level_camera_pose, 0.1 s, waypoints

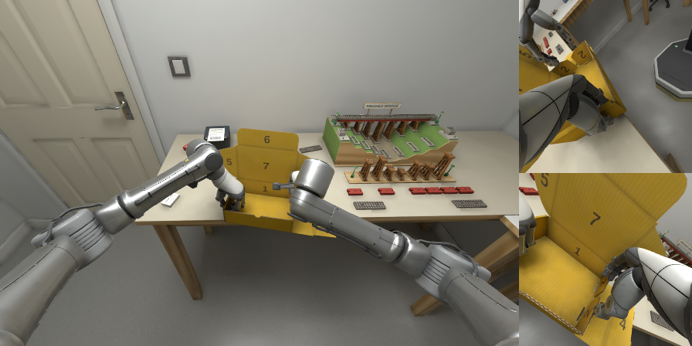R 115 547 490, -3 100 2, 7 -2 100, 60, tips 12 12 134, 25 88 136, 6 88 135, -11 88 131. L -109 599 493, -20 98 4, -97 -20 15, 4, tips 17 -41 133, 25 -61 134, 7 -61 132, -10 -61 130. Base. Camera 1480, 0 66 75, 100 0 0
R529637372497600502507498600060t500500500i500500500m500500500r500500500 L473650373480598504403480515004t500500500i500500500m500500500r500500500 B500500500

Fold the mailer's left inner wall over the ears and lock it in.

R529639372497600502507499600033t502526496i499488499m500494499r500499500 L473652373478597503404477516000t493465482i498510496m499508496r499503499
